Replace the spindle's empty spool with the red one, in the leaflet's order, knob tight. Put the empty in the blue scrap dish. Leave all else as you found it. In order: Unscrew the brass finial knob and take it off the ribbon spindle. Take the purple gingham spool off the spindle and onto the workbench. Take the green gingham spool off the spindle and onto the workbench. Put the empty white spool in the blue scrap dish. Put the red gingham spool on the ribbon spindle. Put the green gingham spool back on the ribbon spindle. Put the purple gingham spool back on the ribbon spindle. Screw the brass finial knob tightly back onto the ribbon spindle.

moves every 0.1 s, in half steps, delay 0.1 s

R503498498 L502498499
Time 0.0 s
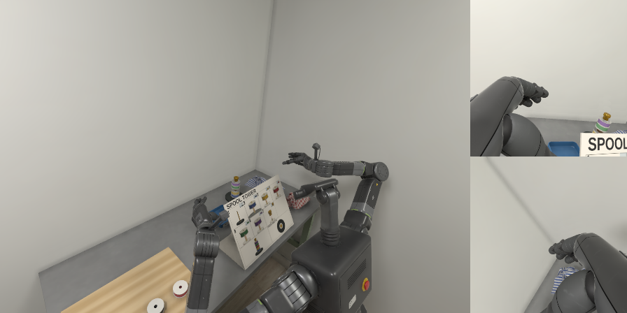C525 R578621505417532545547497588096t515488623i521606624m504606625r487607622l472604602e680621480 L487645423537544582576537446096t515512623i521394624m504394625r487393622l472396602e486694320

hold
Ri501500500r500489501l500498501
Ri502500500m501500500r500458494l502476507
R503498500i502500500m502500500r502437467l506446496
Rr503450448l507439468
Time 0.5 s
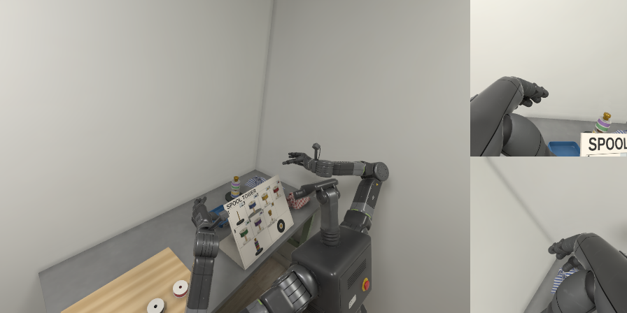C525 R578621505417532545547497588096t515488623i523605624m505606625r488562613l474577609e680621479 L487645423537544582576537446096t515512623i521394624m504394625r487393622l472396602e486694320

Rr502477457l505462455
Rl501489465
Rl500500486
Rr500500498l500501494
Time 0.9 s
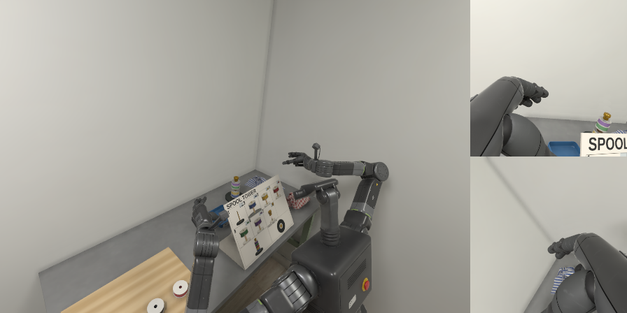C525 R578621505417532545547497588096t515488623i523606624m506606625r490539570l478538563e680621480 L487645423537544582576537446096t515512623i521394624m504394625r487393622l472396602e486694320

Rr500500498
Rr500500498 Li501500500r500511501l500502501
Rr500500498 Li502500500m501500500r500542494l502524507
Li502500500m502500500r502563467l506554496
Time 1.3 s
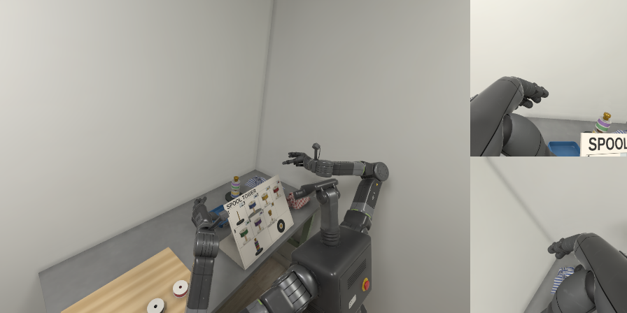C525 R578621505417532545547497588096t515488623i523606624m506606625r490539568l478539560e680621480 L487645423537544582576537446096t515512623i522395624m504394625r487410622l472402605e486694320

Rr500500498 Lr503551448l507561468
Rr500501499 Lr502523457l505538455
Rr500501499 Ll501510466
Ll500499484
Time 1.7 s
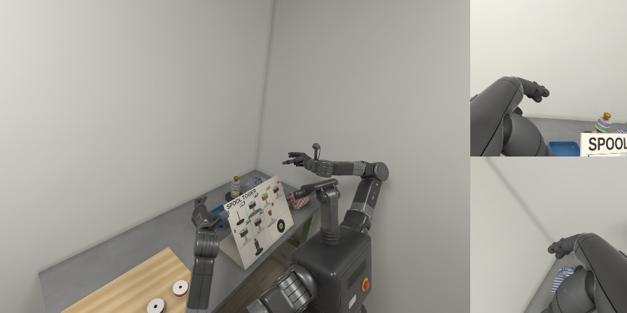C525 R578621505417532545547497588096t515488623i523606624m506606625r490540567l478539560e680621480 L487645423537544582576537446096t515512623i523394624m506394625r490460571l478461565e486694320

Lr500500498
R503494498 L504494499r500499496l501500496
R505486496e507480482 L505484496e503488498
R505474494501500502500e513460470 L506474495501500502500r500500498e505478496
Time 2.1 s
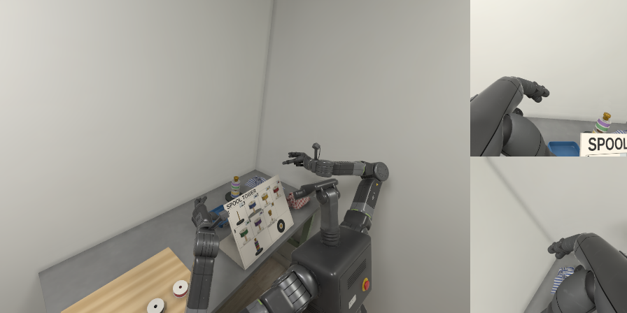C525 R578620505417532545547497588096t515488623i523606624m506606625r490540566l478539560e680620479 L488644423537544582576536446096t515512623i523394624m506394625r490460567l479461560e486693320

R507464492e515444464 L505464494r500500499e508466494
R505458494e511436464 L505458496e510458490
R503452498e511430464 L503450498e510446487
R504444499e510426463 L502444499e509436486
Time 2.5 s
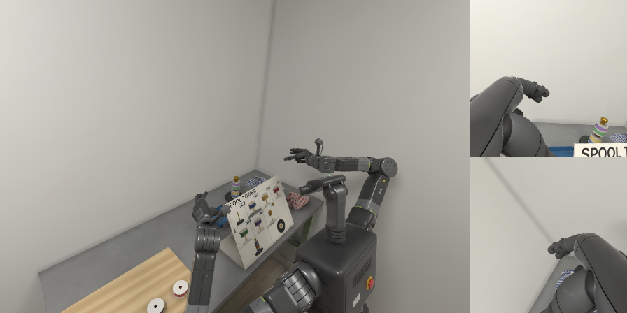C525 R579611504416531545547497588096t515488623i523606624m506606625r490540566l478539560e683608472 L488634422537544582575537446096t515512623i523394624m506394625r490460567l479461559e488685318

R504440499501500502500e508424461 L502440499e508432487
R504442499e506428465 L503442500501500502500e509436488
R502448499e504432472 L503448500e508444491
R503454500e502436479 L502454499e508450494
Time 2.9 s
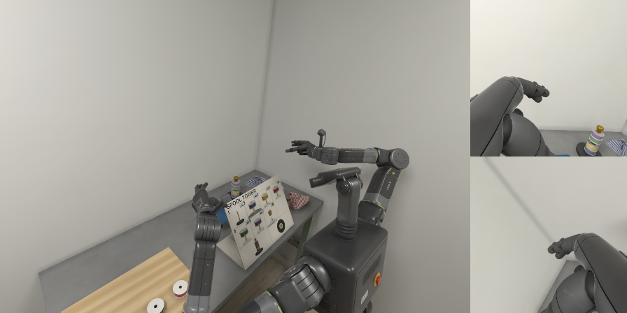C525 R579600503416530545547497588096t515488623i523606624m506606625r490540566l478539560e684594465 L489624422537543582575538446096t515512623i523394624m506394625r490460567l479461559e489672316

R500454500e502436479 L500452500e508450494
R501456502e502436479 L501454502e508450497
R501454502e500438480 L501454502e508450497
R501452502e500438480 L501452502e506450498
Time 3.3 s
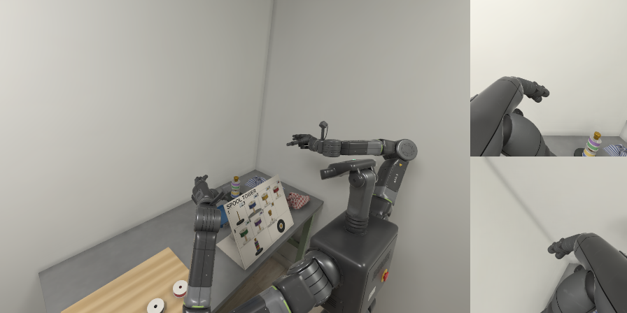C525 R579591503416530545547497588096t515488623i523606624m506606625r490540566l478539560e685582461 L488615422537543582575538446096t515512623i523394624m506394625r490460567l479461559e491663315

R501452502e500440483 L501452502e506450498
R501458502499500498500e498442484 L501454502e506454498
R501454502e500442483 L501454502e504452499
R502456503e498444484 L501454502e504454499
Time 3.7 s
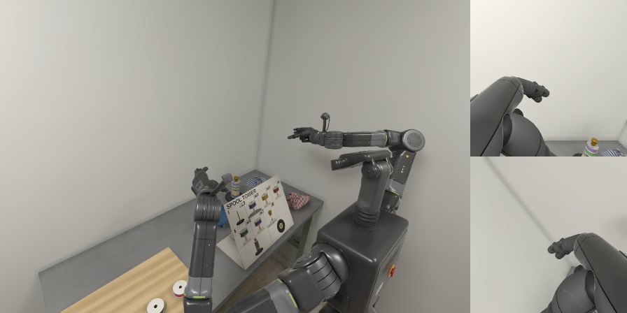C525 R579583503416531545547497588096t515488623i523606624m506606625r490540566l478539560e685570457 L488607422537543582575538446096t515512623i523394624m506394625r490460567l479461559e492653315

R502456503e499444486 L501456502e506454501
R501454502e498442487 L500454503e504454502
R500456503e496442488 L500456503499500498500e506454501
R500454503e496442488 L500454503e504452502
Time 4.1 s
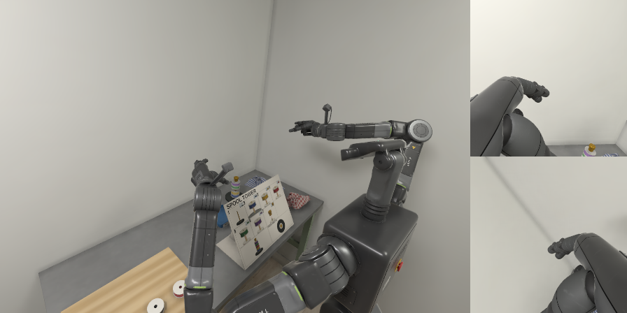C525 R579574504416531545547497588096t515488623i523606624m506606625r490540566l478539560e684559455 L488599422537543582575538446096t515512623i523394624m506394625r490460567l479461559e493644315

R500454503e497444490 L500454503e503452500
R500454503e497446490 L500452503e503452500
R500456503e497446490 L501452502e503454500
R501454504e497446490 L501452502e502454503
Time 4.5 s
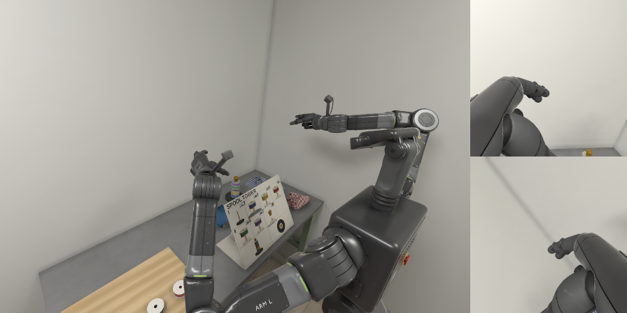C525 R578565504416531545546497589096t515488623i523606624m506606625r490540566l478539560e684548453 L488589422537543582575537446096t515512623i523394624m506394625r490460567l479461559e493635315

R502452503e497446490 L500454503e502454503
R501454504e497446490 L500454503e501454502
R500456503499500498500e497448492 L502456503e503454500
R500458503e495448494 L501456502e501456502
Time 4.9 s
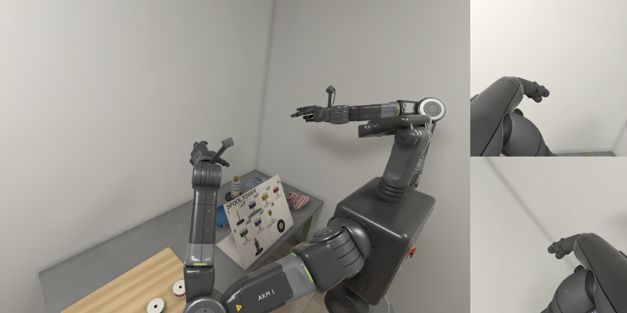C525 R578557504416531545546497588096t515488623i523606624m506606625r490540566l478539560e683538451 L488581423537543582575537446096t515512623i523394624m506394625r490460567l479461559e494627315

R501456502e497448492 L500456503e501454502
R501460502e497448492 L500458503e502456499
R501466502e496452495 L501466502e505460496
R501476502e498462497 L501476502e503470498
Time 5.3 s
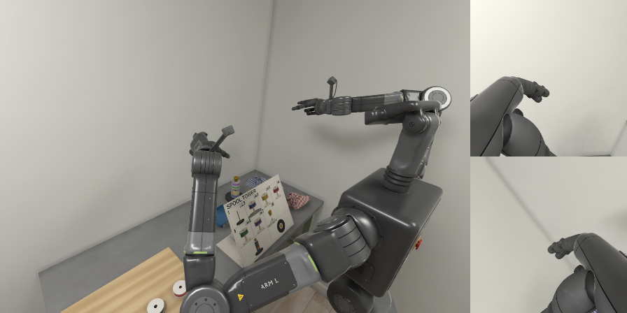C525 R578549504417532545547497588096t515488623i523606624m506606625r490540566l478539560e683528449 L488573423537544582575537446096t515512623i523394624m506394625r490460567l479461559e494618315

R501486502e496476495 L501484502
hold
hold
hold
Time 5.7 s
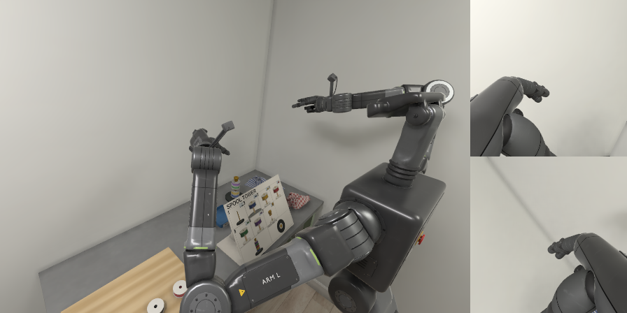C525 R578548504417532545547497588096t515488623i523606624m506606625r490540566l478539560e682525449 L488572423537543582575537446096t515512623i523394624m506394625r490460567l479461559e495616315

hold
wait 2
B505501499
B515504496
L498500504497500500500 B527507493
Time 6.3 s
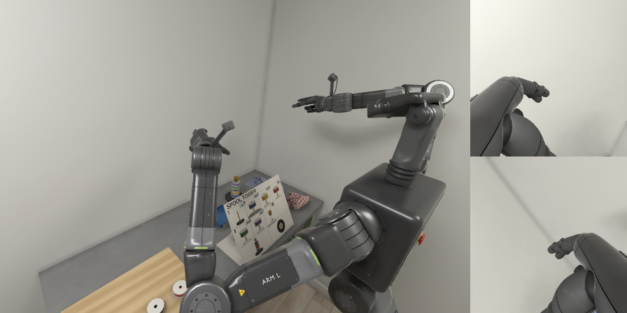C525 R578547505417531546547497588096t515488623i523606624m506606625r490540566l478539560e680525450 L487571424537543582575538446096t515512623i523394624m506394625r490460567l479461559e492616317

B538510491
R485504514 L487504512499500498500 B547512489
B554513487
B558514486
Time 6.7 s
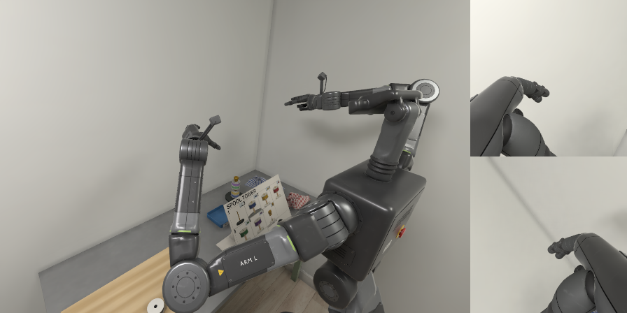C525 R567548517418532548549497587096t515488623i523606624m506606625r490540566l478539560e667525460 L474572438540544581574537444096t515512623i523394624m506394625r490460567l479461559e475616333

B559515485
B557514486
B553513487
B546511489
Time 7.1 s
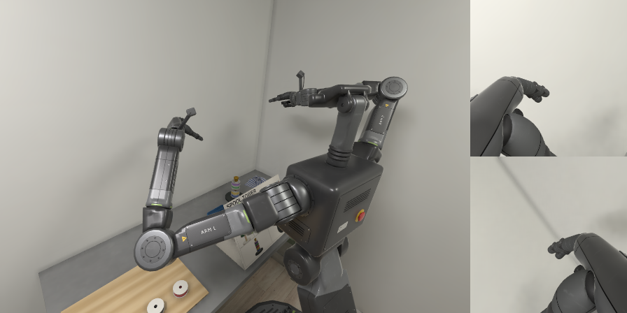C525 R551548537420532551553497585096t515488623i523606624m506606625r490540566l478539560e651525473 L454572462544544579571537440096t515512623i523394624m506394625r490460567l479461559e453616354

B537509491
B525506494
B513503497
hold
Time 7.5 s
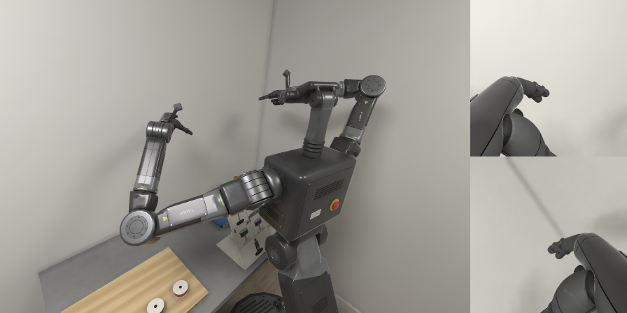C525 R544548546421532553555497583096t515488623i523606624m506606625r490540566l478539560e644525479 L446572474545544578570537439096t515512623i523394624m506394625r490460567l479461559e443616364

hold
hold
hold
hold
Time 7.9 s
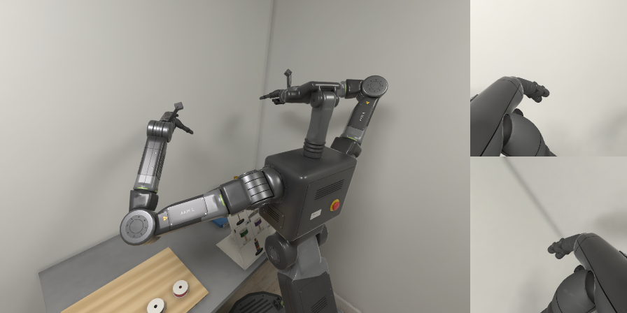C525 R546547544421531553555497583096t515488623i523606624m506606625r490540566l478539560e643525479 L448571472545544578570537439096t515512623i523394624m506394625r490460567l479461559e444616364

hold
hold
hold
hold
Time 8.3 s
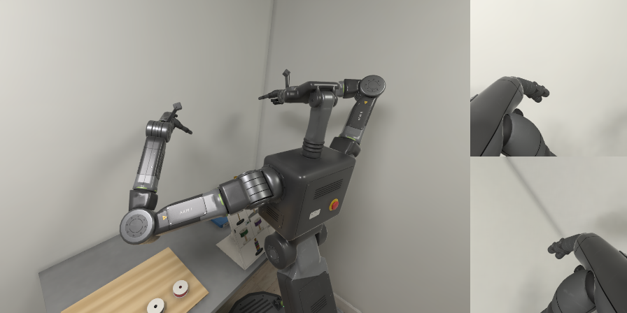C525 R545548545421532553555497583096t515488623i523606624m506606625r490540566l478539560e643525480 L447572473545544578570537439096t515512623i523394624m506394625r490460567l479461559e443616364

hold
hold
hold
R505498504498500504500
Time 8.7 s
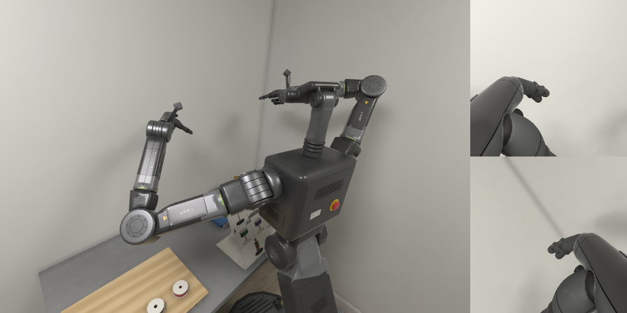C525 R545548545421532553555497583096t515488623i523606624m506606625r490540566l478539560e643525479 L447572473545544578570537439096t515512623i523394624m506394625r490460567l479461559e444616364

R515496506495502506500
R526496508490504513500e518506494
R534494512487506520500e524506489
R542492513485506526500e533510488
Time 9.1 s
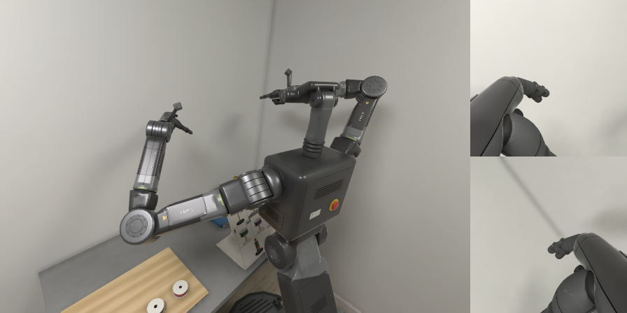C525 R549547546420529553557506582096t515488623i523606624m506606625r490540566l478539560e647526479 L447572473545544578570537439096t515512623i523394624m506394625r490460567l479461559e444616364

R549492516478506531500e540516487
R555492514476508538500e549522486
R562492516471508544500e554528485
R564492515468508551500e558534484
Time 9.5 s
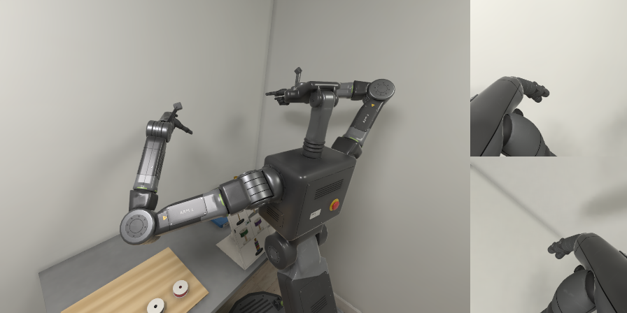C525 R559545549417517553556532576096t515488623i523606624m506606625r490540566l478539560e656530476 L447572473545544578570537439096t515512623i523394624m506394625r490460567l479461559e444616364

R566492515464508559500e561540484
R567494512460506567500e565548486
R566494511457504572500e566556488
R562494509454502579500e564564492
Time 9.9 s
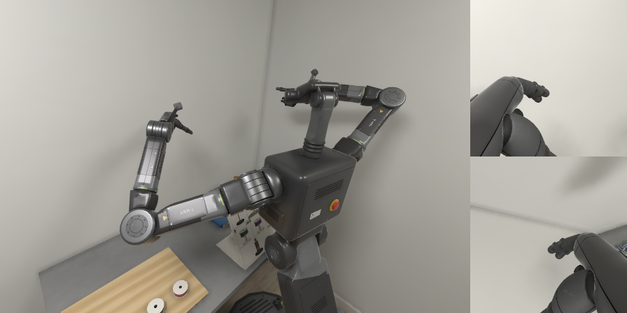C525 R571543552417495555536571561096t515488623i523606624m506606625r490540566l478539560e668539474 L447572473545544578570537439096t515512623i523394624m506394625r490460567l479461559e444616364

R556494508452500586500e562572496
R550492507448498591500e558580501
R544490505446494595500e553586508
R534490505442490599500e545590514
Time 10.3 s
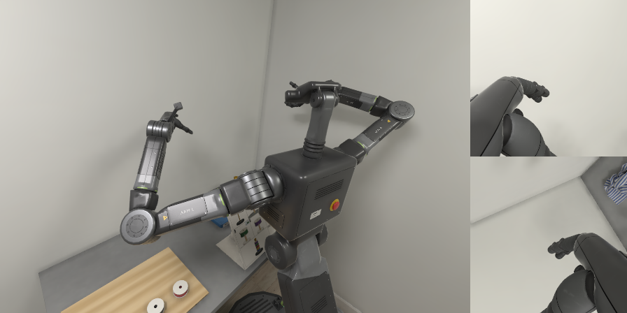C525 R581541553426470560491593535096t515488623i523606624m506606625r490540566l478539560e680555474 L447572473545544578570537439096t515512623i523394624m506394625r490460567l479461559e444616364

R525486504440484603500e535596524
R516484505436480605500e525602534
R506480505434474605500e514600542
R495478506428468604500e502594549
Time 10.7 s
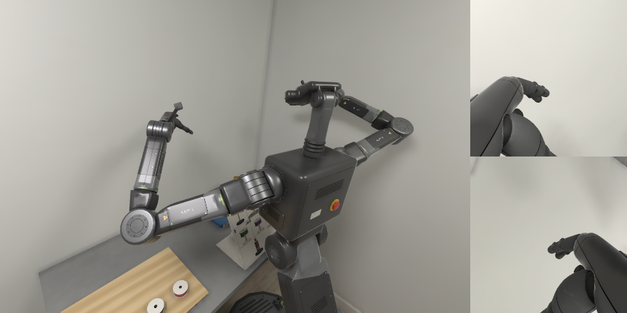C525 R586538554447453570429570494096t515488623i523606624m506606625r490540566l478539560e685574479 L448571473545544578570537439096t515512623i523394624m506394625r490460567l479461559e444616364

R483478510422462603500e486588561
R468480514412456603500e472584573
R452486519405450596500e456576578
R433494520399442588500e444562585
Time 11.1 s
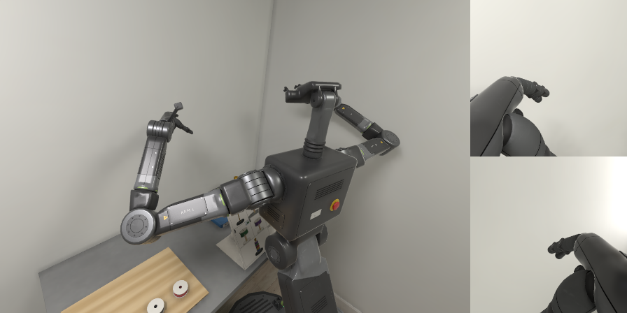C525 R583534556457463583412494452096t515488623i523606624m506606625r490540566l478539560e680590492 L448571473545544578570537439096t515512623i523394624m506394625r490460567l479461559e444616364

R416500521396440578500e432546583
R398504517394436569500e425528584
R380508507396436558500e416518578
R365516496395438546500e414502572
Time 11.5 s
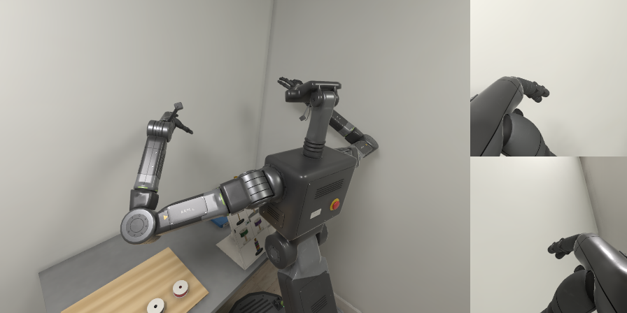C525 R563536560430498572461417460096t515488623i523606624m506606625r490540566l478539560e666596508 L447572473545544578570537439096t515512623i523394624m506394625r490460567l479461559e444616364

R354524482397440532500e409490566
R345530466398442521500
R341536452400446510500
R340542437404452499500
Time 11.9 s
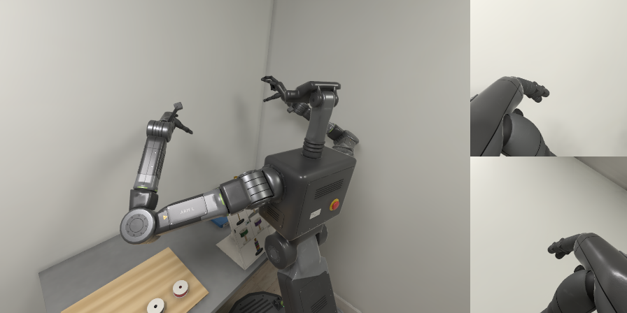C525 R532543553408522532482403515096t515488623i523606624m506606625r490540566l478539560e648592519 L447572473545544578570537439096t515512623i523394624m506394625r490460567l479461559e444616364

R346548425407458490500
R355556414411464482500e408440524
R370562407418470474500e412430513
R386568405423478468500e415424504
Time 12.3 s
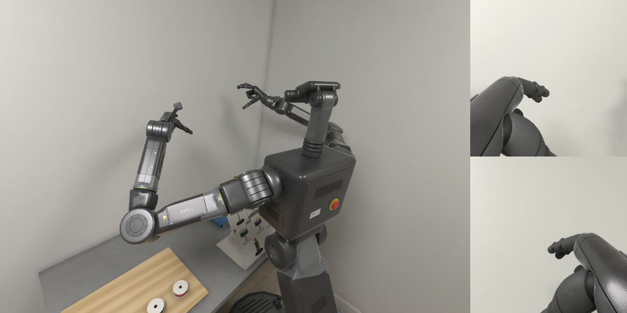C525 R503555536409539489463429560096t515488623i523606624m506606625r490540566l478539560e629581525 L447572473545544578570537439096t515512623i523394624m506394625r490460567l479461559e444616364

R402572406430486463500e419422496
R420574413436492458500e423422488
R436576418444498455500e430422480
R453576428449506456500e435426474
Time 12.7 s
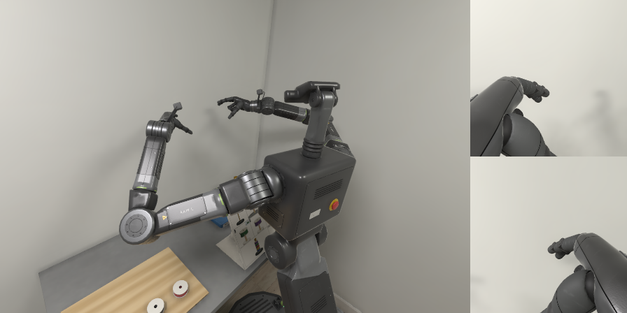C525 R487568520421550465446468578096t515488623i523606624m506606625r490540566l478539560e614567523 L447572473545544578570537439096t515512623i523394624m506394625r490460567l479461559e444616364

R468572437458512457500e442428469
R479568448462516459500e446432465
R489562458467518460500e450436463
R499558466471520462500e453442460
